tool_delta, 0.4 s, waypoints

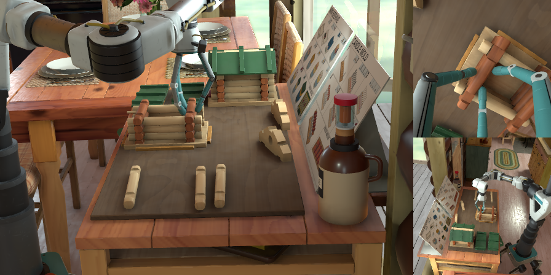R -66 530 1638, 0 100 -1, -100 0 1, 34, tips 0 -18 202, 21 15 200, -22 14 199. Base. Camera 620, -2 35 94, 100 4 0

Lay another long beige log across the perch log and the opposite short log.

R516497469500500502525t500484498i511504500m489505500 B500500500
